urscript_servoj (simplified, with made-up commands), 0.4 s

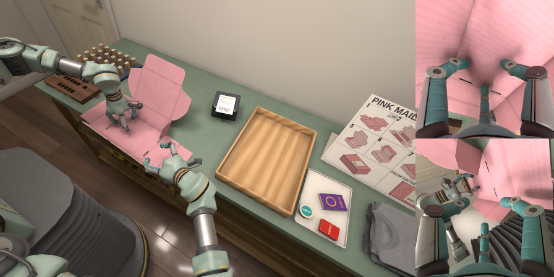R joints 49 75 -62 117 -61 41 -29, 439 -209 84, 29 85 -43, -76 -7 -65, 63, tips 0 -39 146, 34 20 146, -34 20 146. L joints 92 18 -101 87 -117 96 -86, 527 58 17, 1 1 -100, -58 -81 -1, 63, tips 0 40 146, 34 -20 146, -34 -20 146. Torso joints 270. Base. Camera 198 -498 680, 54 25 -80, 50 -87 7
right: servoj([0.8537, 1.3108, -1.0866, 2.0384, -1.0675, 0.7157, -0.5074])
right: rq_move(142)
right: set_thumb([0.000, -0.039, 0.146])
right: set_index([0.034, 0.020, 0.146])
right: set_middle([-0.034, 0.020, 0.146])
left: servoj([1.6092, 0.3182, -1.7638, 1.5240, -2.0404, 1.6694, -1.4970])
left: rq_move(142)
left: set_thumb([0.000, 0.040, 0.146])
left: set_index([0.034, -0.020, 0.146])
left: set_middle([-0.034, -0.020, 0.146])
set_torso([0.270])
set_base([0.000, 0.000, 0.0000])

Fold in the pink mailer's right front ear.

right: servoj([0.9028, 1.4000, -1.2615, 2.3340, -1.5521, 0.4303, 0.5827])
right: set_index([0.034, 0.020, 0.147])
right: set_middle([-0.034, 0.020, 0.147])
left: servoj([1.5881, 0.3238, -1.7668, 1.5194, -2.0429, 1.6529, -1.5020])
left: rq_move(139)
left: set_thumb([0.000, 0.040, 0.147])
left: set_index([0.032, -0.020, 0.147])
left: set_middle([-0.035, -0.025, 0.148])
